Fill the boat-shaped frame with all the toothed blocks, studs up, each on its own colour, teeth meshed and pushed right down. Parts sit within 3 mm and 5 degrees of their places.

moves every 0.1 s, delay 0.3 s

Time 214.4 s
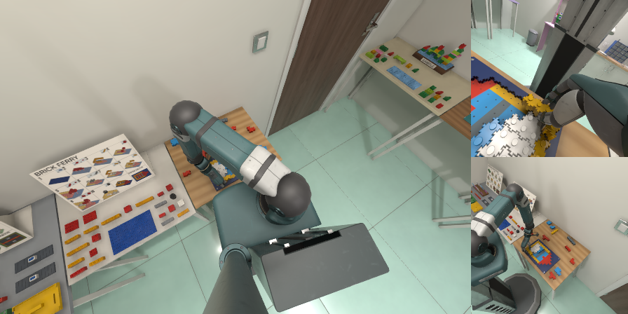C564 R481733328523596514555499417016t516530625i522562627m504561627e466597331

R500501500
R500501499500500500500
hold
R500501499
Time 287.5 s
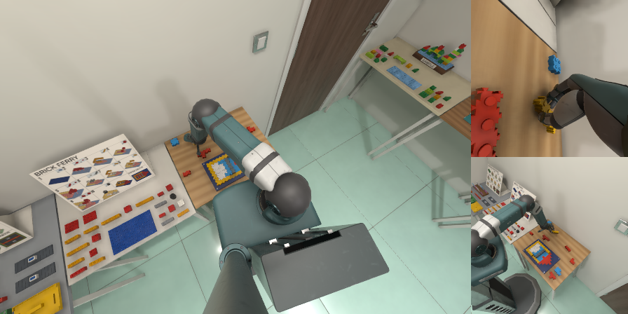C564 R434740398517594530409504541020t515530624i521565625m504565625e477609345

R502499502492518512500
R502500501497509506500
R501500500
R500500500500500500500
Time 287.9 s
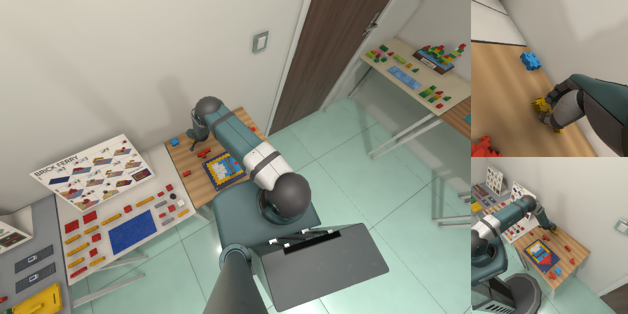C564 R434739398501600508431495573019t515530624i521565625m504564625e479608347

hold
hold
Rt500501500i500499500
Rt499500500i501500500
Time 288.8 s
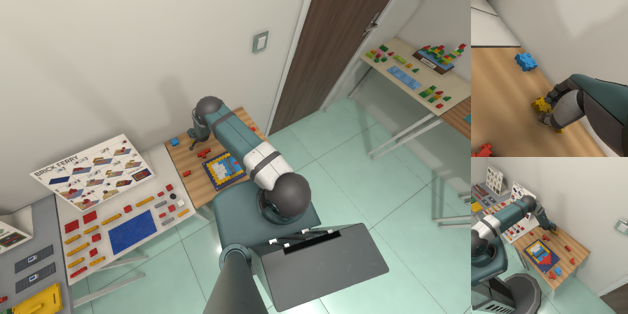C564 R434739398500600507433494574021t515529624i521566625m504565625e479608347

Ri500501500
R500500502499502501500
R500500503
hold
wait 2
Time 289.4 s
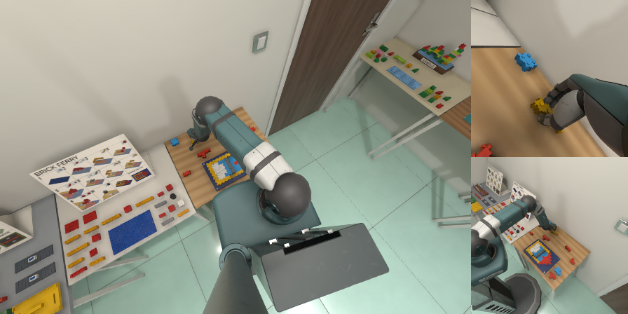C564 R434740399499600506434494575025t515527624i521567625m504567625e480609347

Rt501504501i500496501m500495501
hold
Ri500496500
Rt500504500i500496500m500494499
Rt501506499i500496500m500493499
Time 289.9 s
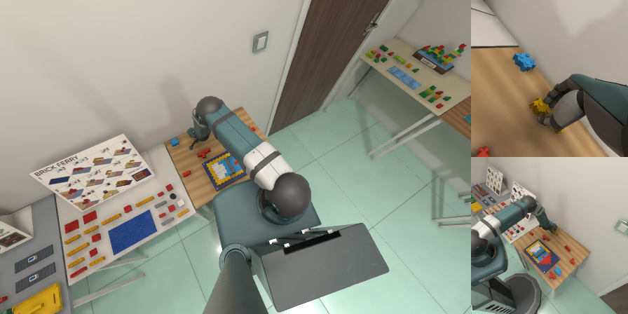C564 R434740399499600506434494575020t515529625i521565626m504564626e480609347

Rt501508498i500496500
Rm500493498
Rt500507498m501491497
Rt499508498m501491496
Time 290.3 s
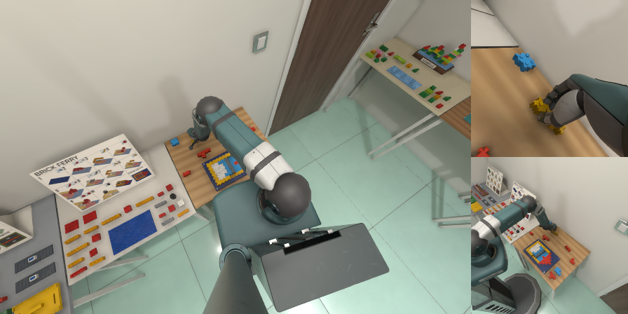C564 R434739399499600507434494575017t516529625i521563627m504561627e480609347

hold
hold
R501492499
R503484497
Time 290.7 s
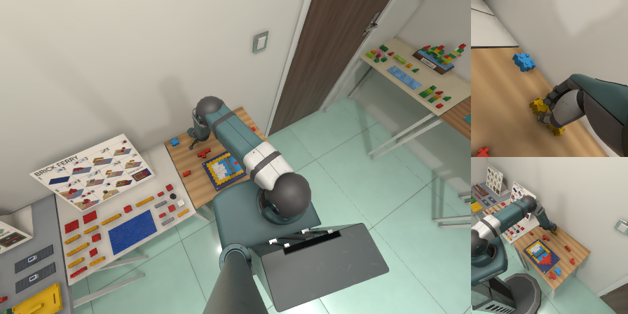C564 R434739399499600507434494575017t516529625i522562627m504559626e480609347

R513479487
R525479476500500499500
R533482469
R537487465500500499500
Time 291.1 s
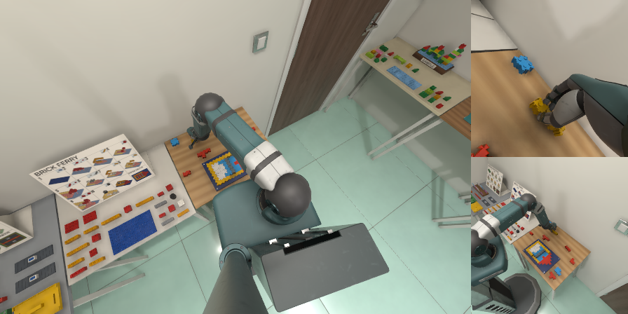C564 R436734396499600507434494575017t516529625i522562627m504559626e480602347

R541491462500500499500
R543494461500500498500
R543497460500500498500
R543499459501500499500
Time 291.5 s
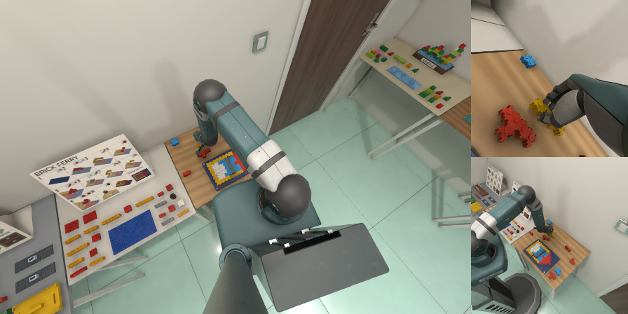C564 R451728382500600508435494575017t516529625i522562627m504559626e482590347

R543500460501501499500
R543501460500501498500
R541503461500502498500
R540504463
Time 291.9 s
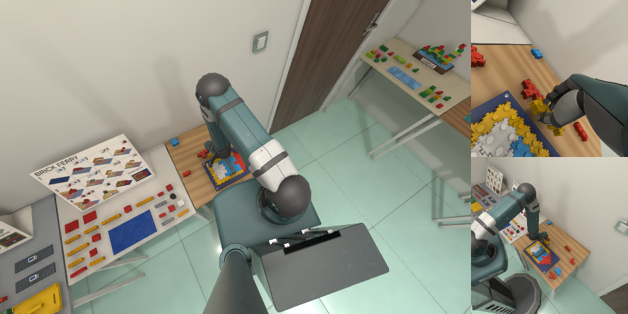C564 R470727365502600509435494576017t516529625i522562627m504559626e485588348

R541506463500503498500
R540507463500503498500
R533506469501503499500
R524504478501502499500
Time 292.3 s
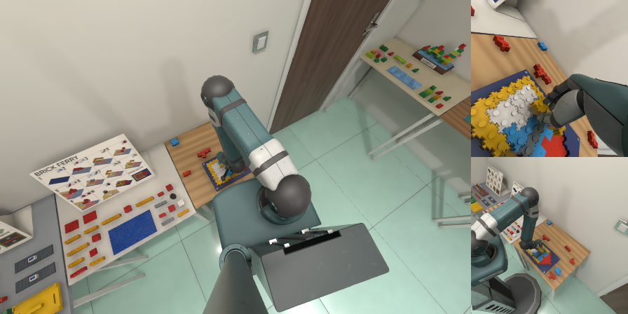C564 R487728348505599509437496578017t516529625i522562627m504559626e488595352

R513502489
hold
hold
hold
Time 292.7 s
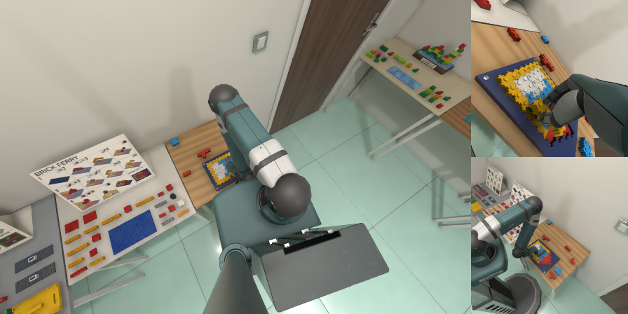C564 R497730339506599510439496579017t516529625i522562627m504559626e491604354

R500500500
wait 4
R500504501
R499507501
R500506500
R500503500
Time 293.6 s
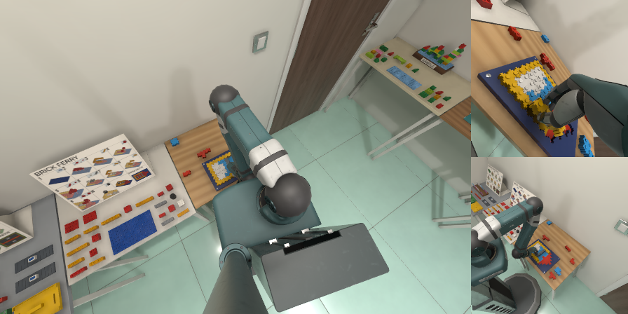C564 R497730339506599510439496579017t516529625i522562627m504559626e491605355

hold
R500501501
R500502500
hold
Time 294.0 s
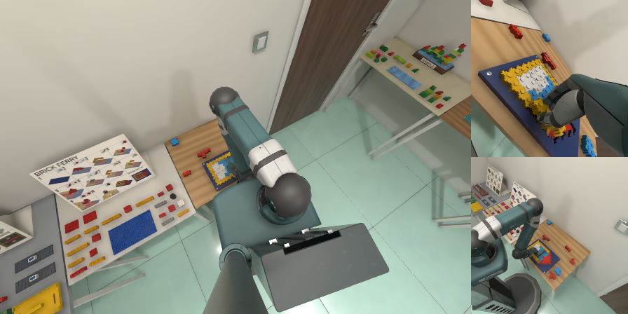C564 R497732339506599510439496579017t516529625i522562627m504559626e491606355

R500501499
R500501499
hold
R501502500
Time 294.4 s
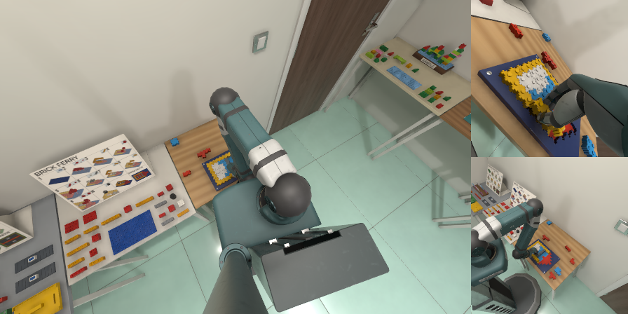C564 R497733339506599510439496579017t516529625i522562627m504559626e491607355

R501503500
R500504500
R499504500
R499503500t498505499m500499499
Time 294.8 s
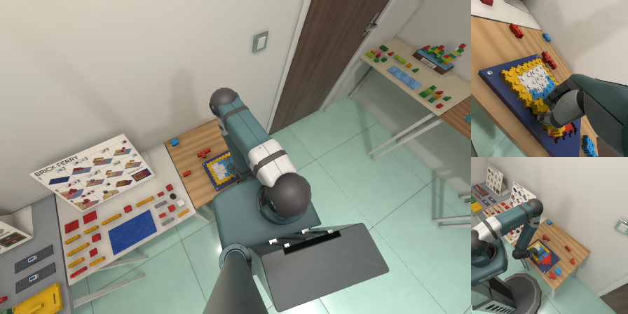C564 R497734339506599510439496579017t516529625i521562627m504559626e491608355

Rt499508498
Rt499510497
Rt500513496
Rt501514495
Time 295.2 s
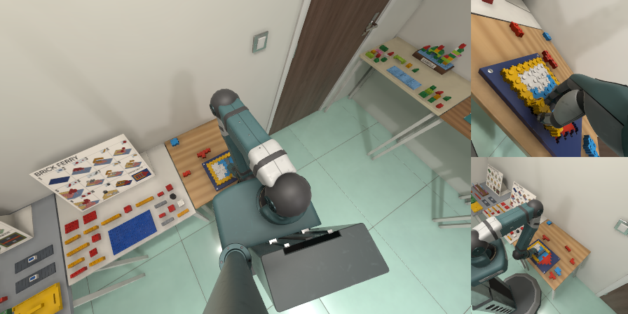C564 R497735339506599510439496579017t515528625i521562627m504560626e491609355

Rt501511497i500499500m500497499
Rt500503500i500499500m500498500
Rt500497501i500501500m500500499
Rt500496500i500503499m500502499
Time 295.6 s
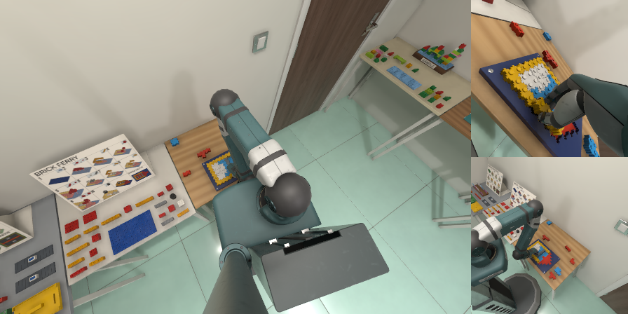C564 R497735339506599510439496579016t515531624i521563627m504562626e491609355

Rt500494500i500505500m500505500
Rt500491499i500511499m500511499
Rt500494500m500508500
Rt500499500i500510499m500507500
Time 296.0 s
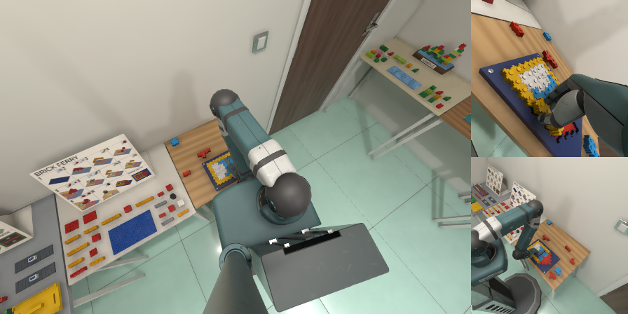C564 R497735339506599510439496579021t515527625i521563626m504563626e491609355

R499499501i500509500m501500500
R500489500i500505500
R501480498497502500500i500498501m500498500
R503482492485508498500t500501500i500495501
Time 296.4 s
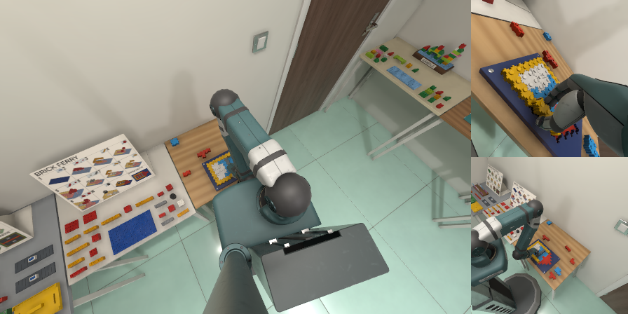C564 R497735339506599510439496579036t515521624i521573625m504572626e491609355

R504491485474513496500i500495500
R503498487479511496500
R501502494
R500507499
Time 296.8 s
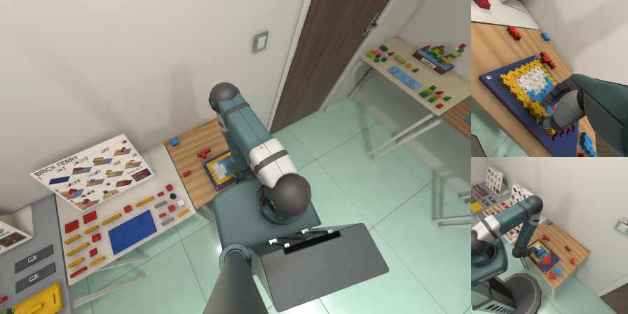C564 R498729336508600496445508583033t515523625i521572626m504570626e491594354

R500510500
R500511500
R501512500
R501514500
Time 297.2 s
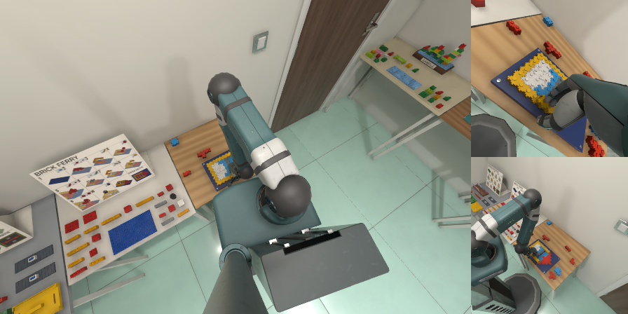C564 R498730333510598482452520585031t515523625i521569625m504570626e491594353

R502516499i501504502
R501510500
Ri501506502m500504501
Ri500508503m500505502
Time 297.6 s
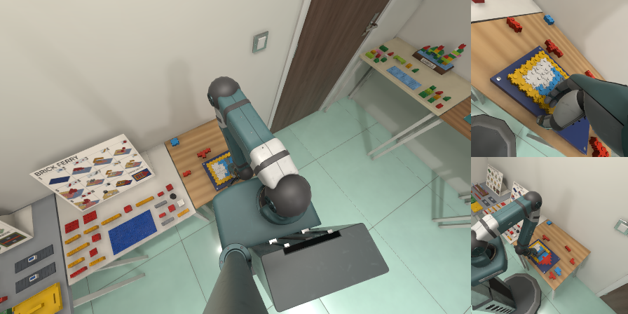C564 R498734333509598483452520585028t515523625i521566624m504568624e491598354

Ri500509503m500506502
R502506498t500495500i501515503m500511502
R502498498t500489500i501525501m500520501
R500491500i501527500m500521500
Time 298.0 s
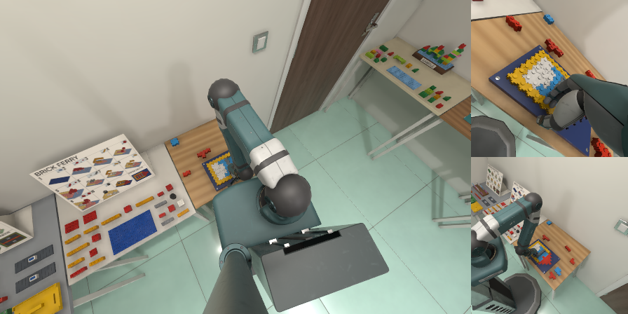C564 R498734334509598483452519586027t515524625i521565624m504567625e491598354

R491492508500499500500i501523499
R481495515501498501500i500501500m500500499
R467499525503497503500i499491500m500494500
R456501533504496505500i499489500
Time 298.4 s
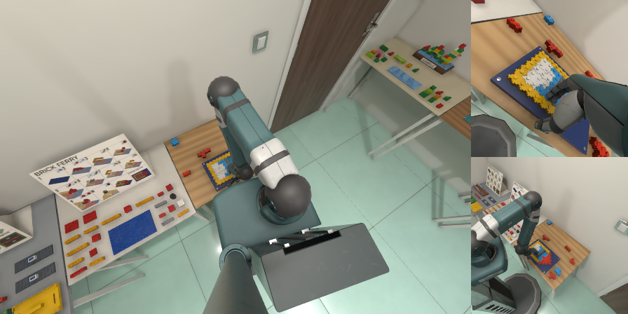C564 R497731334509598483451520585061t515514625i522591625m504588625e490594353

R451501537504497505500m500496501
R450500537504498506500m500498500
R451500536504499506500m500499500
R453501535504499506500
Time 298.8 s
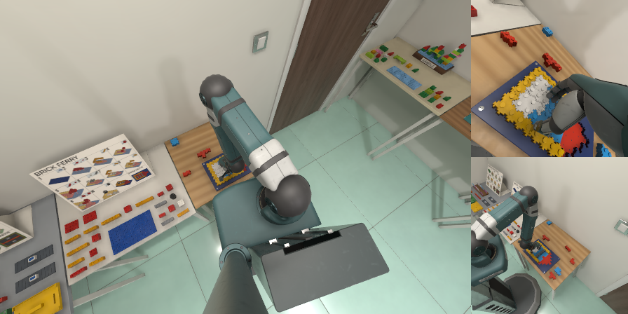C564 R480732347505599488446513583054t515512625i521582625m504582625e485590348

R453501535504500506500
R454501534503500506500
R462500528503501505500
R473500520502501504500
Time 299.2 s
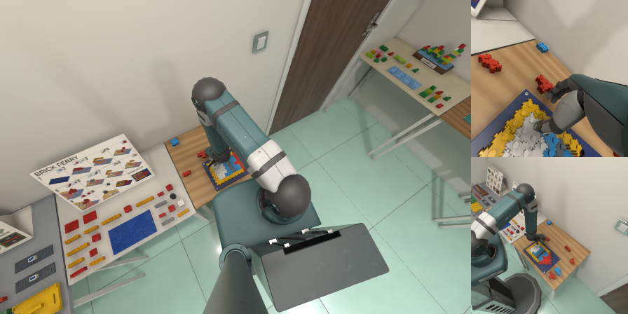C564 R460732363496600493445504583054t515513625i521582625m504581625e480590345

R486500510
R496500503501500501500
hold
R501500500
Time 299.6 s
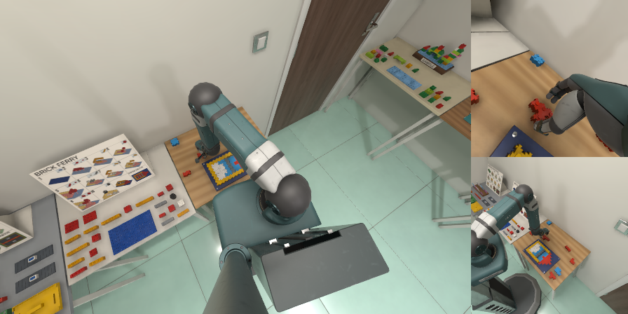C564 R447732372491599495445499584054t515513625i521582625m504581625e478593344

hold
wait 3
R500508500
R500516500
R500518500
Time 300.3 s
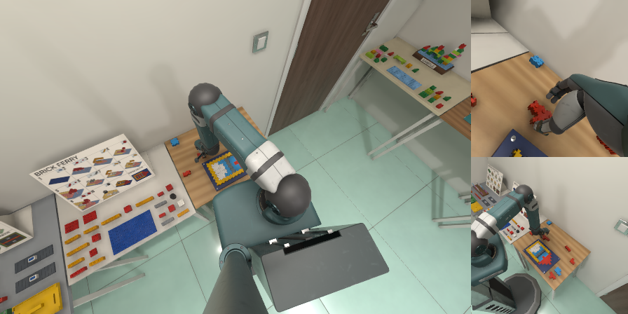C564 R447732372491599496445498584054t515513625i521582625m504581625e478593344

R500515500
R501509500500501501500
hold
R501501500500500500500
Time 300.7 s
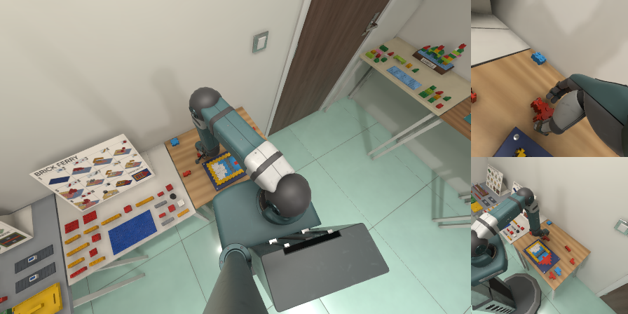C564 R447738372491599496445498584054t515513625i521582625m504581625e478599345

hold
Rt500504500i500495500m500495500
hold
Rt500504500i500495500
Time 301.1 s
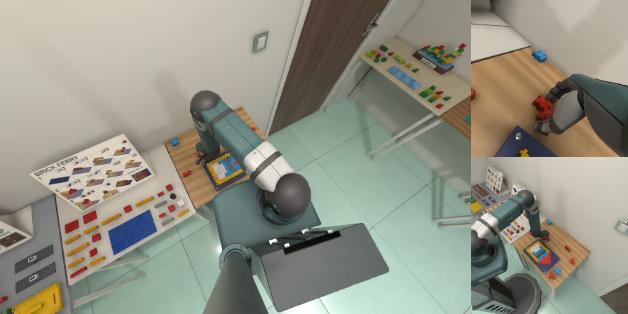C564 R447740372490599496446498584054t515513625i521582625m504581625e478601345

Rt500503500i500498500m500499500
Rt500504500i500498500m500499500
Rt500501500i500499500
R500500500501498499500t500503499i500497500m500498500
R499500499505490495500
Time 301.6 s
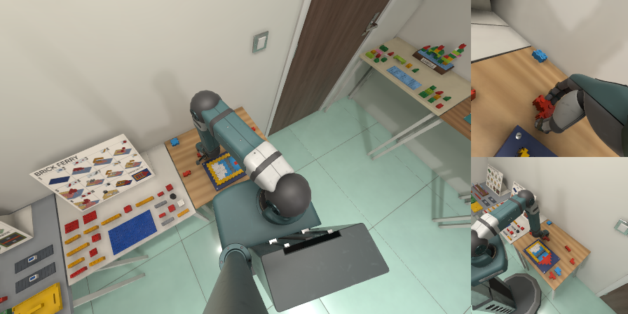C564 R447740372490599496446498584044t515517625i521576625m504577625e478601345

R498500498510480489500
R497500497514472485500
R497501496517467483500t500501500i500499500
R498502495521464482500
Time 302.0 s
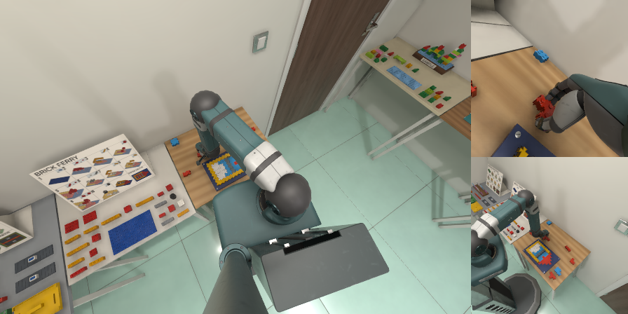C564 R447740372496600500437497578041t515518624i521575625m504575625e477600344

R499503494524462482500
R500503494526465485500
R501503494527470490500t500501500
R502503495527476494500
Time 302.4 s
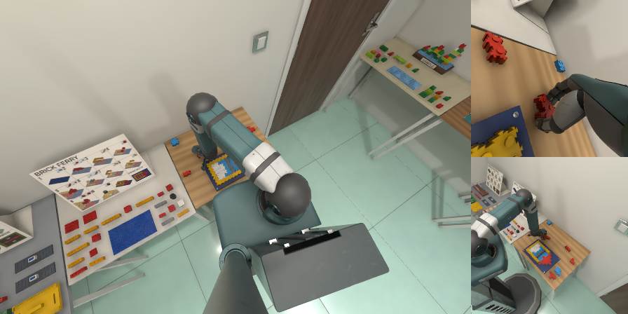C564 R447740372513595530408501539042t515518624i521575625m504575625e474601341

R503503496525482497500
R502502498516490499500t500501500
hold
hold
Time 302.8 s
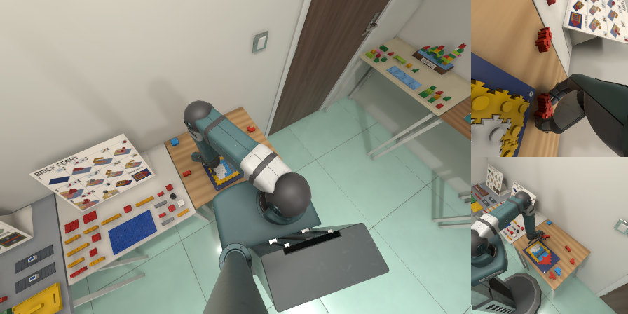C564 R447740371505574567400507500042t515518624i521575625m504576625e471610340

R500500500500500500500t500501500i501500500
Ri501500500m500499500
Rt500499500i500501500m500501500
Rt500497500i499504500m500504500
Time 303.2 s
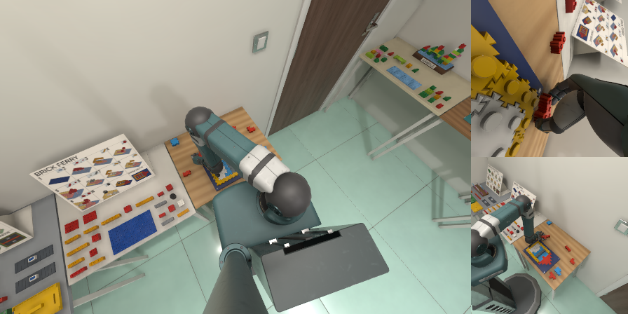C564 R447740371501567574400508495043t515517624i521575625m504576625e471612339

Rt500494500i499506500m500506500
Rt500495500i500506500
Rt500497500
hold
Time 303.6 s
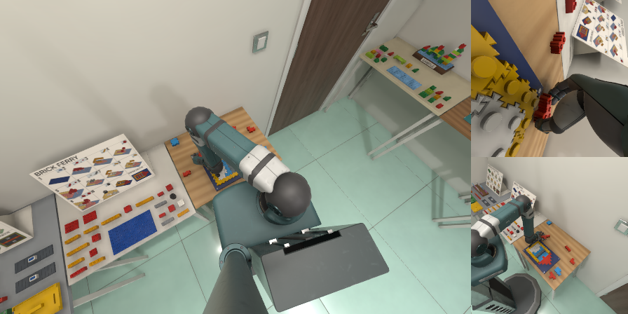C564 R447740371501567574400508495047t515516624i521577625m504578625e471612339

R500499500
R500493500
R500486500
R500482500
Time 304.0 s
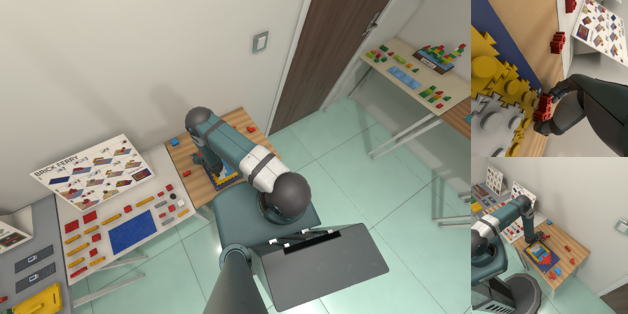C564 R447740371501567574400508495054t515512624i521582625m504582625e471612339

R500483500
R500490500
hold
hold
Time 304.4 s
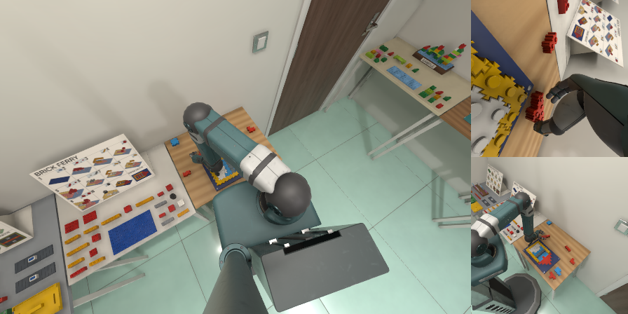C564 R447734371501567574400508495055t515512624i521582625m504582625e471605339

R499498503491506501500t500495500i500505500m500506500
R498497505481513502500t500483500i500517500m500517500
R497496507472522504500t500480500i500520500m500521500
R496496508467529506500t500484499
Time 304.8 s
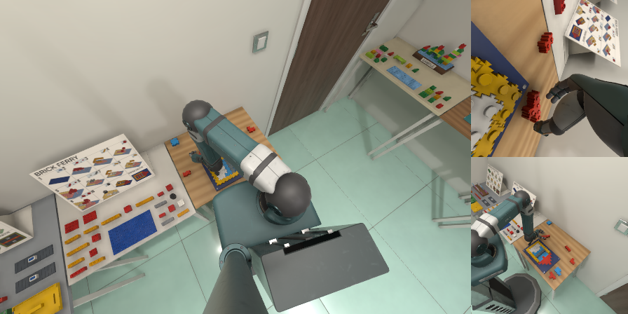C564 R447733371503570571400507498056t515511624i521583625m504583625e472603339

R496496509469533508500i500506499
R497497508474534510500
R498498507479534512500
R499499507482534514500
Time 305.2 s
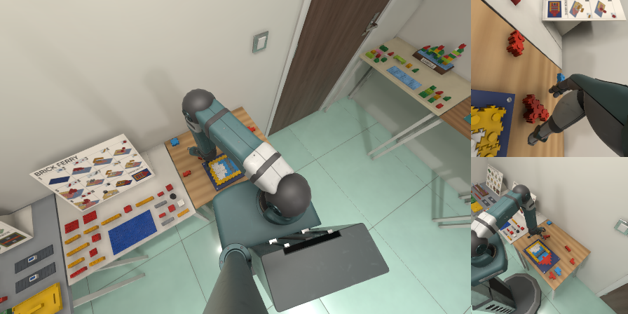C564 R446733373516594531406505534096t515491624i521603625m504603626e475593341

R500500507484535517500
R501500506486536519500
R502500505488535521500
R503501504490533523500
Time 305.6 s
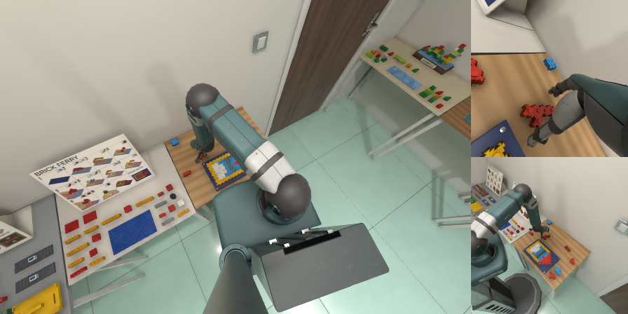C564 R445732374503600498433503574096t515491624i521599626m504603626e477592343

R503502503493532526500
R503502502494530528500
R503502501496523525500
R503502500499515519500
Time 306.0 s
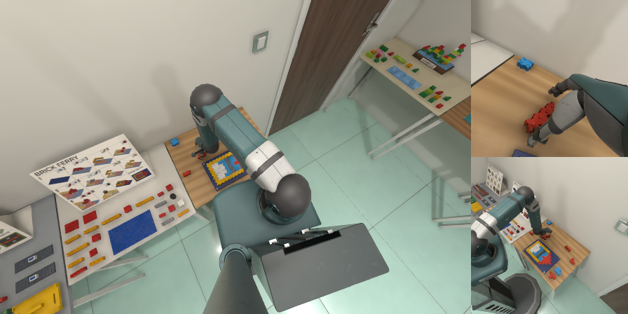C564 R444732375466594490475501597096t515491624i521599626m504603625e479596345

R502501500500508510500
R501500500500503504500
hold
hold
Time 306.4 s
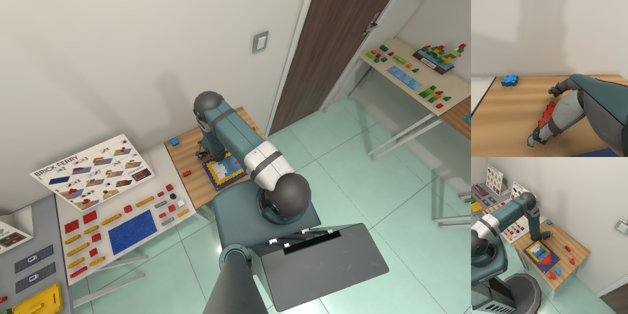C564 R444732376441580499500501600096t515491624i521599626m504603625e479604347

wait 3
R500508501500501501500
R501516501
R501518501500501502500
R501515501500502502500
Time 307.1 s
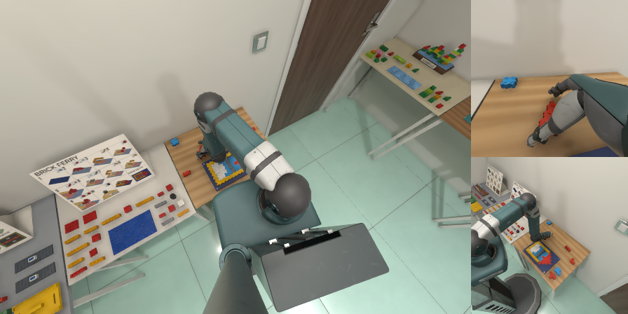C564 R444733376440580499500501600096t515491624i521599626m504603625e479605347

R501510500
hold
Ri500504499
R500500500500500500500
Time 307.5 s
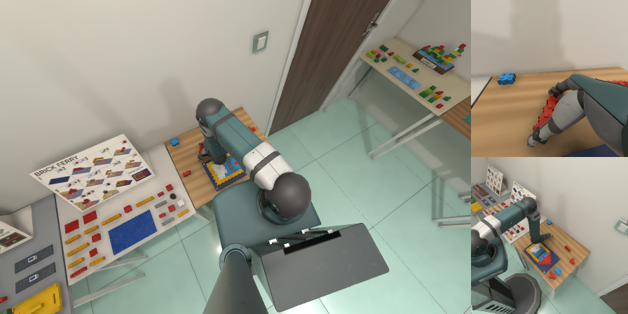C564 R445740377438578501502501600096t515491624i521599626m504603625e480612347

Rt500505501i500500499m500495500
hold
Ri500496500
Rt500504501i500499501m500501500
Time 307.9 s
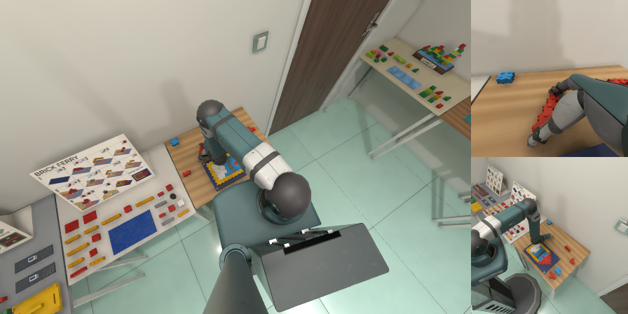C564 R445740376438578501502501600096t515491624i521602625m504603625e480612347

R500500500500499499500t500504501i500499501m500500501
R498499501500494491500t500505501i500498501m500499500
R497499501501487482500i500497500
R495499501504479476500
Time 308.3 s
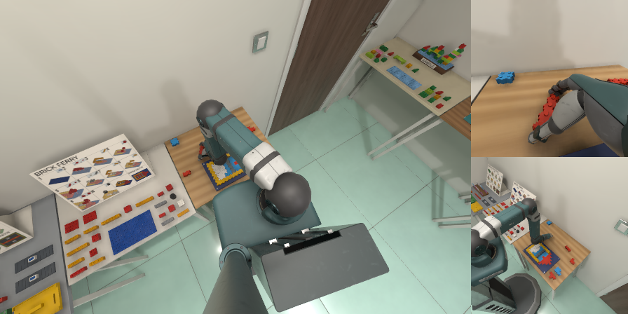C564 R445740377438578501502501600090t515495625i521600626m504601625e480612347

R494498500506473473500
R494497500510467473500
R495497499513464474500
R496498497516462476500
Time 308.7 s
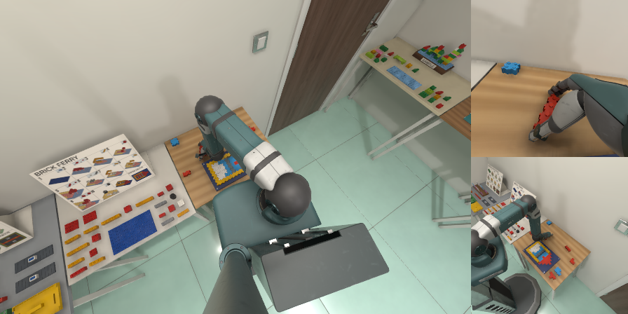C564 R444740377461592492480500598086t515497625i521598626m504600625e479604346

R496499496517463479500
R497500497516468484500
R498501497513475488500
R499501498508486493500
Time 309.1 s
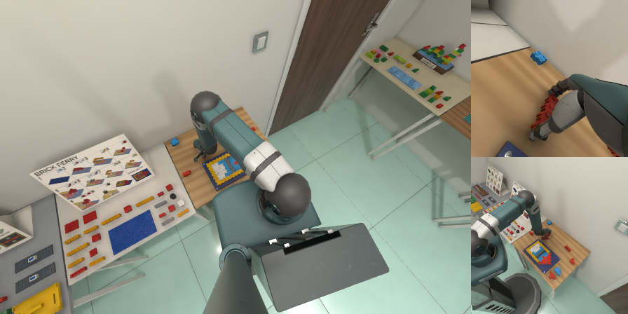C564 R444740376500600502433498574086t515498625i521598626m504600625e476601344

R499500499503495498500
hold
hold
Rt500501500
